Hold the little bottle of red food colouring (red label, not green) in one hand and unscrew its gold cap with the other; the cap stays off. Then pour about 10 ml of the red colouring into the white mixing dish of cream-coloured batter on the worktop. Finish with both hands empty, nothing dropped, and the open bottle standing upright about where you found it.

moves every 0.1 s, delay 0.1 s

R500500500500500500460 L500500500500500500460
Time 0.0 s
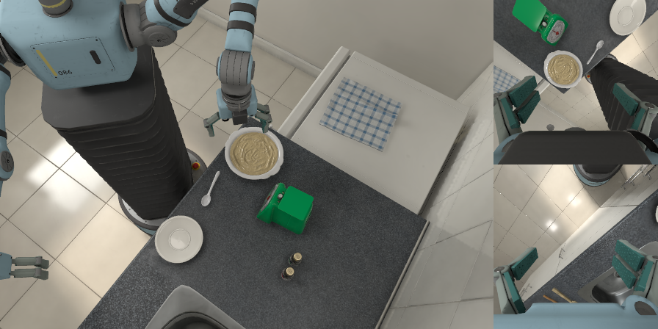C566 R369719275500600500598500518120e359680331 L501689359500600500402500482120e504611415

R500500500500510500460 L504502499498499500460
R500500500500525500460 L511505497494498499460
R500499500500538500460 L519511494490497499460
R501499501500546500460 L525516490486497498460
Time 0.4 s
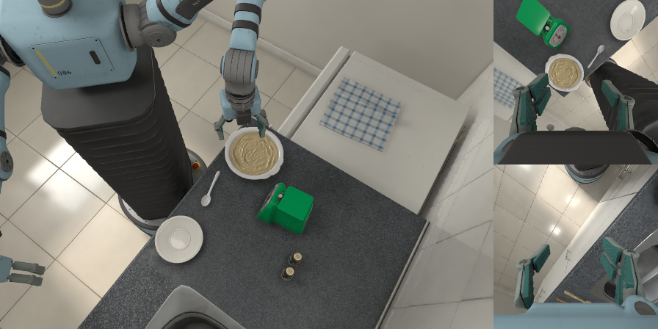C566 R369719275500600500600500500088e359680331 L503690358500600496402499481089e508615418

R501499501500551500473 L527519485484497497463
R501500501500552500500 L525520480484497497500
R500500500500553500500 L522521474483496496500
R499500499500553500500 L519520469483495495500
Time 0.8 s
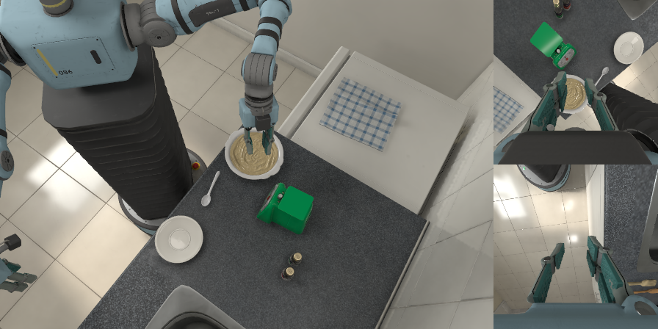C566 R369719275500600500574500432040e359680331 L514698352502597474403496478032e521639426

R499500499500552500500 L517519467484494495500e506578494
R499500500500549500500 L514516467485493496500e500586485
R500500500500549500500 L512516463485492496500
R500501500500551500500 L512518462486489496500
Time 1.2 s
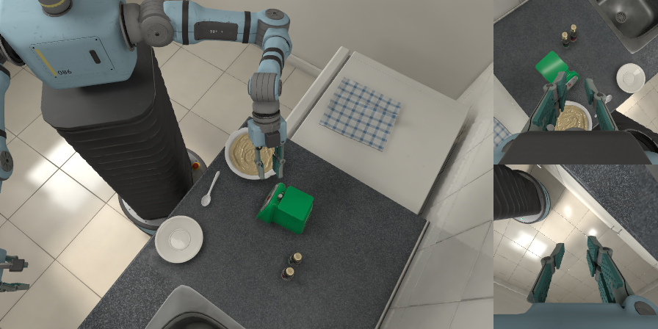C566 R369719275500600500496500400040e359680331 L522707336509586451405493470032e524670423

R500499500500552500500 L511515461488487497500
R499500500500553500500 L510516460489486497500
R499501500500547500500 L507517460491485497500
R499500500500535500500 L505518461493484498500
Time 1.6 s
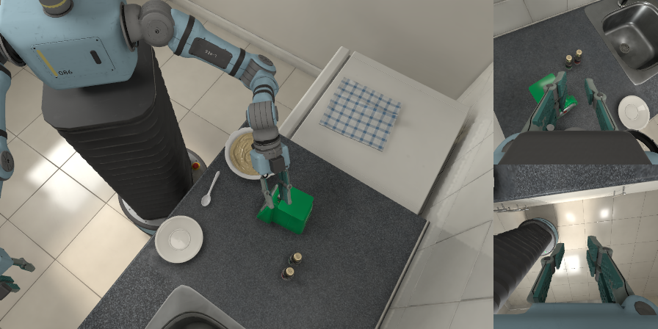C566 R369719275500600500427500431040e359680331 L527714319521577440411490455032e515696409

R500500500500522500500 L503519463495484498500
R500500500500510500500 L502521465497484498500
L500523466499484497500
L499523468501485495500
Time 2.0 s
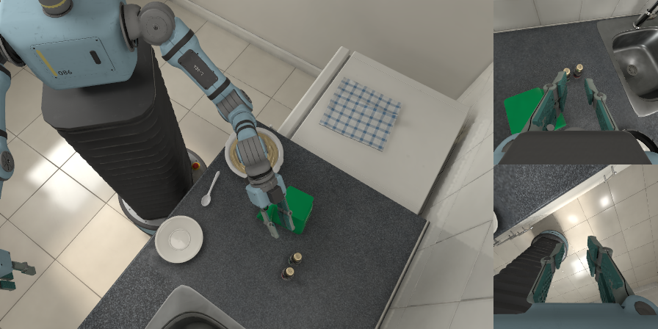C566 R369719275500600500411500455040e359680331 L529723303535574443423487437032e499709390

L498521472502487494500
L498517476502489493500
L498513482502493492500
L498510487502496493500
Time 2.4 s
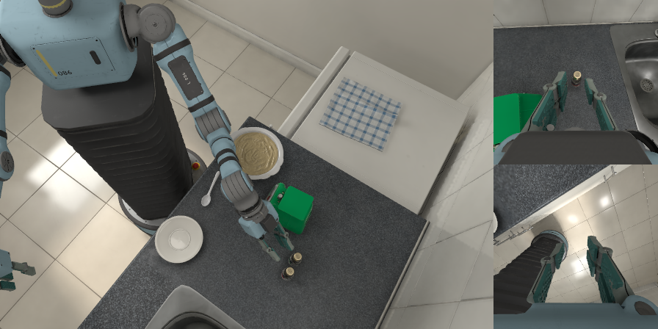C566 R369719275500600500411500454040e359680331 L529732291549573453435495424032e484709374

L499505493500497495500
hold
L500500500500500499500
hold
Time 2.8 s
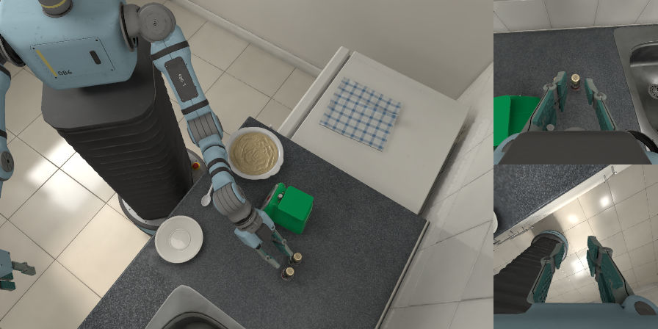C566 R369719275500600500411500454040e359680331 L528734288555571455437500422032e479708370

hold
R500502500 L500502500
R500508500e500507500 L500508500e500508501
R500515500e500515500 L500516500e500517501
R500520501e500521500 L500521500e500523500
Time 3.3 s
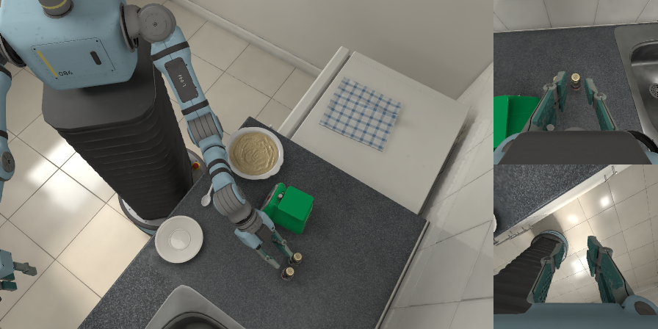C566 R369721275500600500411500454040e359681331 L528737289555571455437500422032e479709370

R500519500e500520499 L500518500e500522500
R500513500e500513499 L500511500e500515500
L500505500
hold
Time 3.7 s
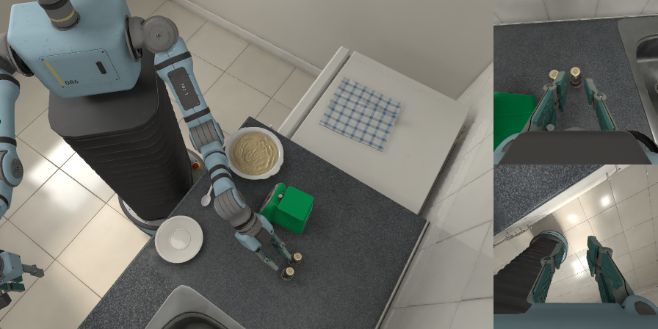C566 R369729275500600500411500454040e359690331 L528744289555571455437500423032e479718370

hold
hold
hold
L504503498
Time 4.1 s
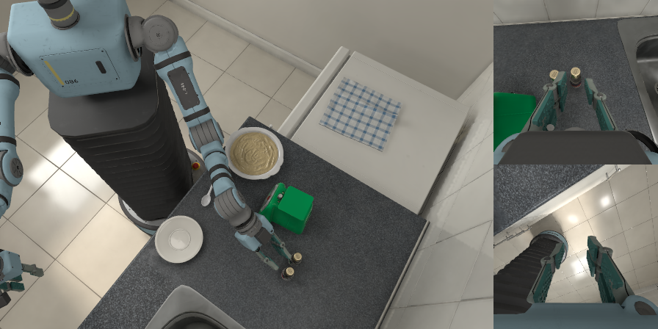C566 R369728275500600500411500454040e359690331 L528743289555571455437500422032e479717370

L507506495
L510507492
L512508491499499500500
L511509493
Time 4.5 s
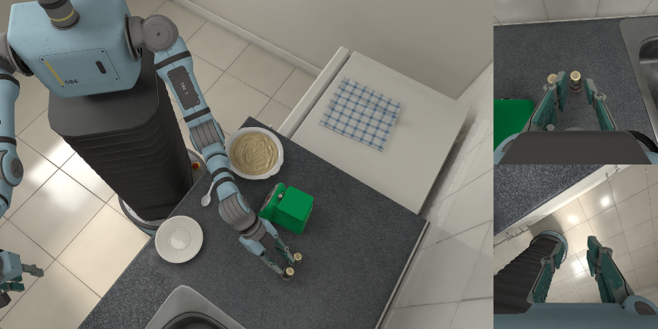C566 R369728275500600500411500454040e359690331 L532746286555571456437500422032e479715368

L509509494
L508509494
L507508494
L506507496
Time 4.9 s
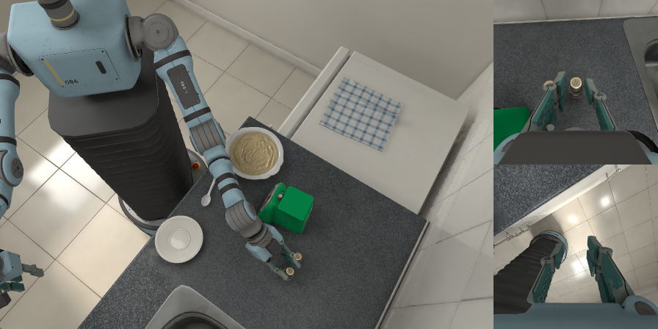C566 R369728275500600500411500454040e359690331 L536751283555571456438500422032e480709364

L504504497
hold
L500500500
hold
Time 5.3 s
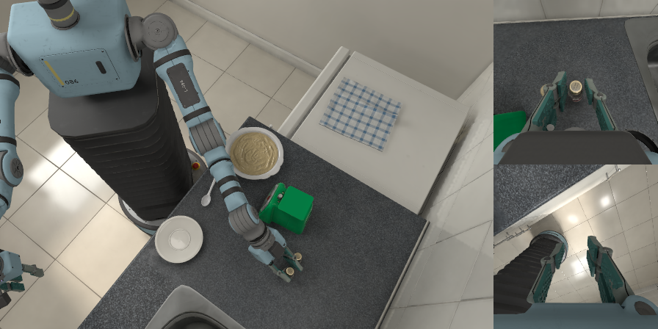C566 R369728275500600500411500454040e359690331 L537752282555570456438500422032e481705362

L500500500500500500468
hold
hold
hold
hold
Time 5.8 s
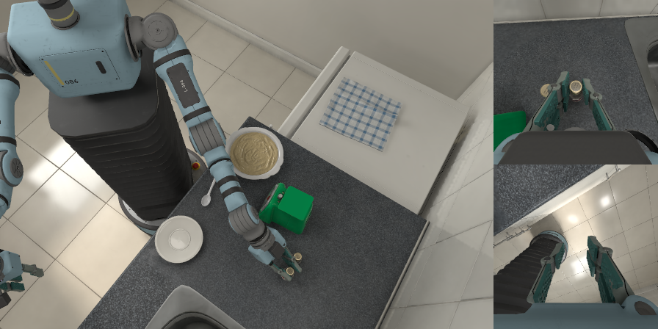C566 R369728275500600500411500454040e359690331 L537752282555570456438500422022e481705362

L500498500
L499497500
L498497499
L496498497
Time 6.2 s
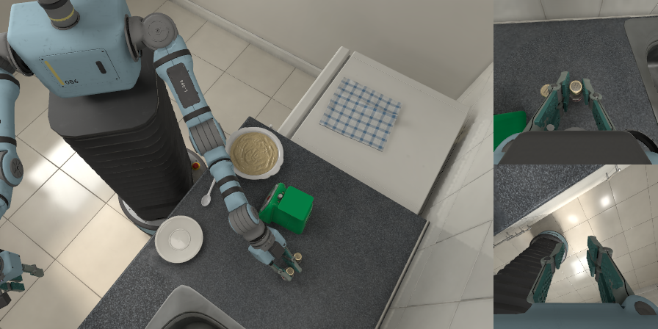C566 R369728275500600500411500454040e359690331 L537752282555570456438500422021e481705362

L494499495
L494500495
L494501496
L496501498
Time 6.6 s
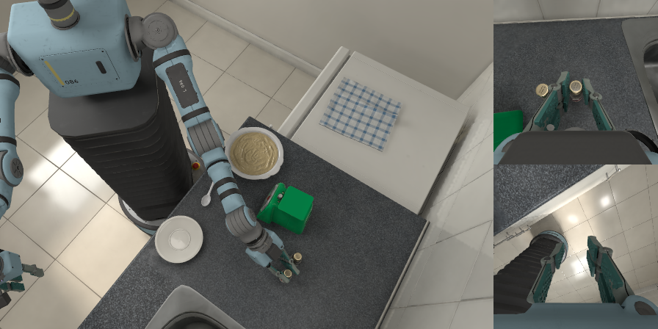C566 R369728275500600500411500454040e359690331 L535752280555570456438500422021e480704360

L498501499
hold
hold
L500500500500501500524
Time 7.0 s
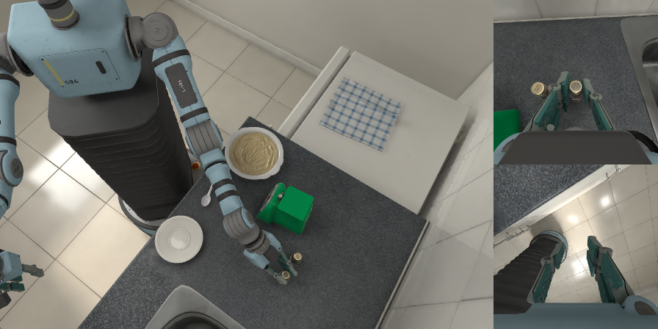C566 R369728275500600500411500454040e359690331 L534752279555570456438500422021e479703360

hold
hold
hold
hold
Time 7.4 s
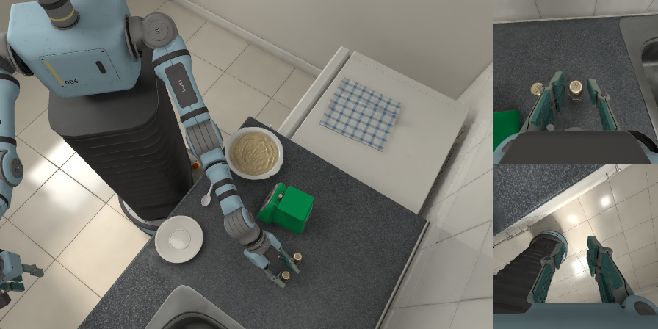C566 R369728275500600500411500454040e359690331 L534752279555570455437500422041e479703360

L500503500499501499500
L499507501498502498500
L499511501496503496500
L500515501494505494500
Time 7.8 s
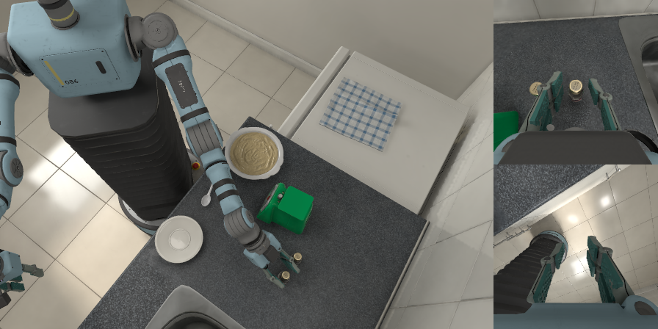C566 R369728275500600500411500454040e359690331 L534754279555569454436500423046e479705361

L500518501493506493500
L500520501493506493500
L499518501493506493500
L499516501494506494500
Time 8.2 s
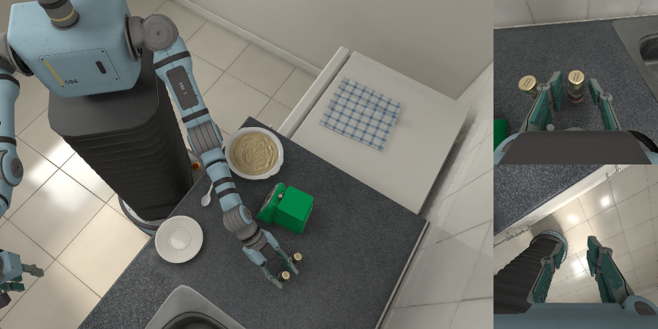C566 R369728275500600500411500454040e359690331 L534760279557560445431499428046e478713366

L499513501496505495500
L499509501497503497500
L499505500498502498500
hold
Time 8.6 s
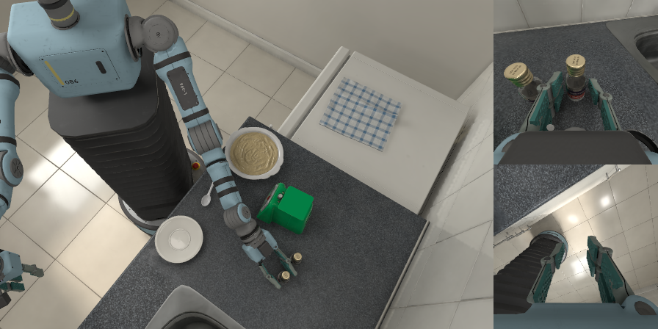C566 R369728275500600500411500454040e359690331 L534767280557551436426500433046e478716368

hold
L500500500500500501460
L500500501500500500460
L500500501500500500460
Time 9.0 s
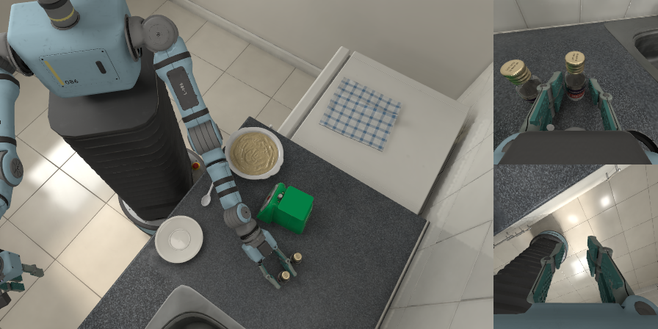C566 R369728275500600500411500454040e359690331 L534767279557550435425500434046e478716368

L500500500500500500462
hold
hold
hold
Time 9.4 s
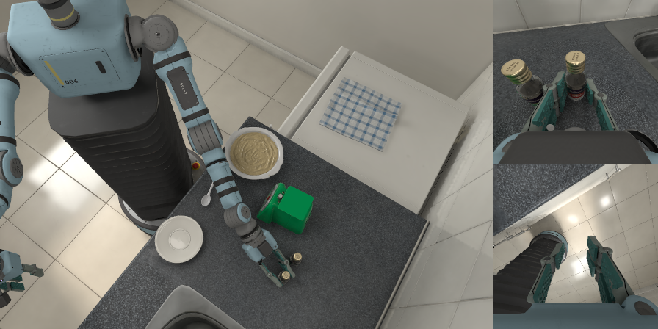C566 R369728275500600500411500454040e359690331 L534767280557550435425500434033e478716368

hold
L500493501
R501499500 L498487503
R505498500500499499500 L493481507
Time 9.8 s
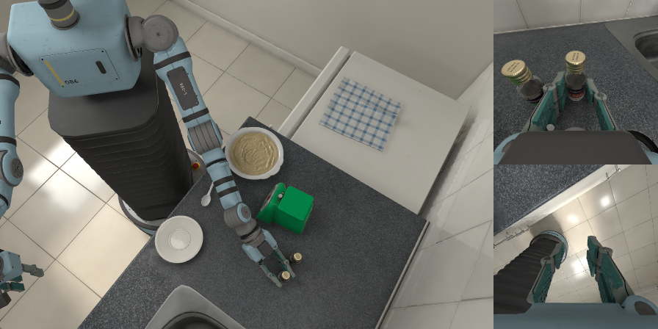C566 R369728275500600500411500454040e359690331 L534766280557550435425500434032e478717369

R511497500499498498500 L488478511
R519496500498496496500 L479479513500503499500
R524494499498495495500 L472484511500507498500
R526493499498495495500 L465489504501511497500
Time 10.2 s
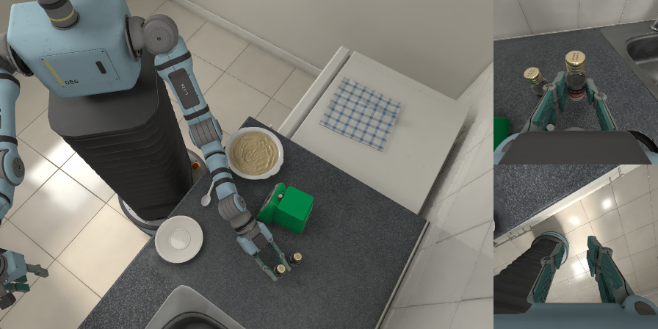C566 R374727274503600499413502451040e361689331 L528758284556551434424500435032e477726379

R526493500498495494500 L461492497502515496500
R526493500498495494500 L458494492502518496500
R526493500497495494500 L456494491503519496500
R526492501497495494500 L457494491503519496500
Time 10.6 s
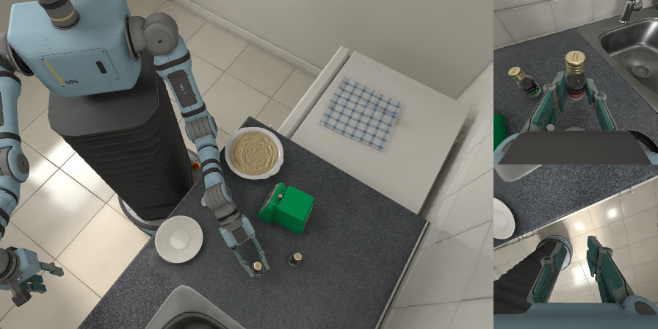C566 R384725274510600497416507446040e365686331 L514754285547550427414505449032e472732385

R526492502498495494500 L457494492502520497500
R525492503499496494500 L458493493502520497500
R526491503498496494500 L457493493503520497500
R526491503498495495500 L457493494503520496500
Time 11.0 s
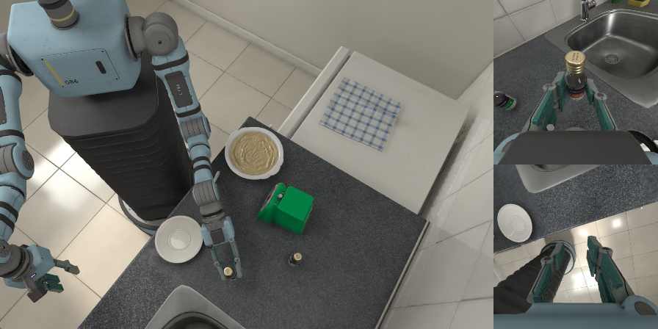C566 R396721275519598495422512439040e369684332 L494751281526551418403513478032e467734386

R525491504498495495500 L458492494502519496500
R525491505498495494500 L457492495503520497500
R524491505499496494500 L458492496503520497500
R525491506499496494500 L458491497503520497500
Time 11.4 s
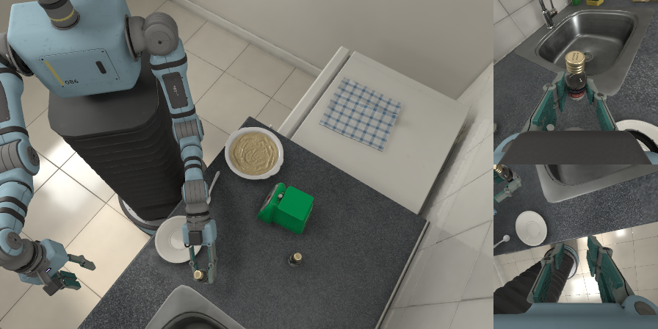C566 R406718276525597494427515434040e373682333 L478749279508553416402519502032e462734384

R524491506499496495500 L458490497503520496500
R519492505499496496500 L459490498503520496500
R513494504499497496500 L459490498503519497500
R507497502 L459490499503519497500
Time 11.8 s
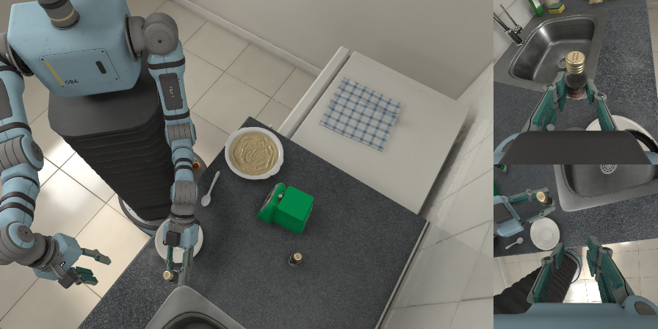C566 R417714278532594494432519429040e376679334 L460745278488557419408524531032e456733380

L459490500503520496500
L459490501503520496500
L461490501503519497500
L468491501503516498500
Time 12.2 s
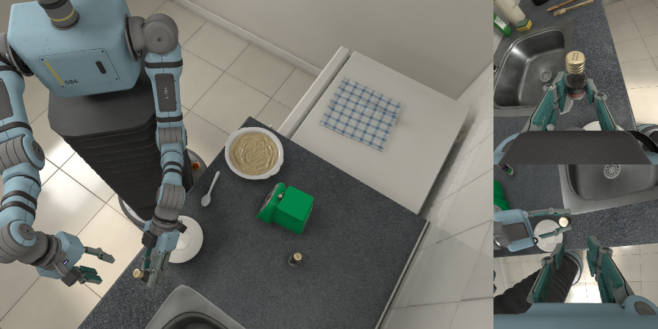C566 R419713279535593494434520428040e377679334 L440741278468562429424528559032e450729374

L477493501502512498500
L488495501
L496498501
hold
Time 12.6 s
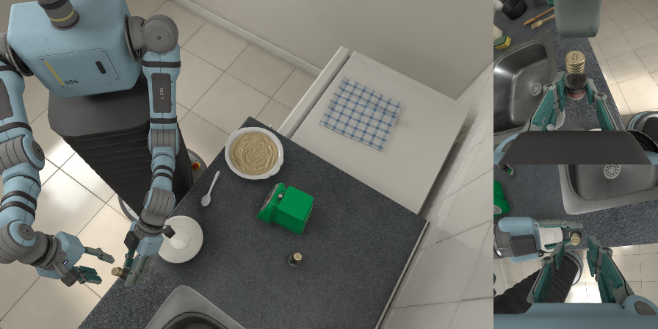C566 R419713279535593494434520428040e377679334 L430738279458565437436529572032e447725370

hold
R502504500
R503509500
R505515500
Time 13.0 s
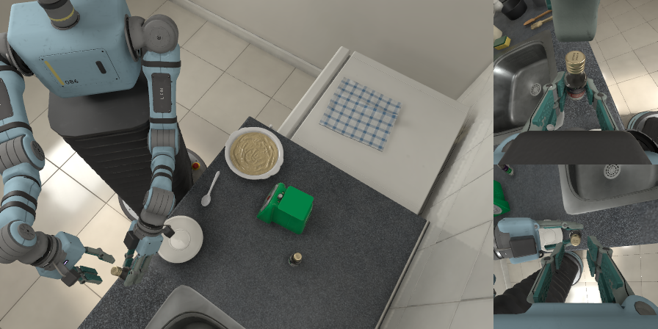C566 R420714279535593494434521428040e377679334 L430738279458565437436528572032e447725370

R507518499
R507516499
R505512499
R503508500
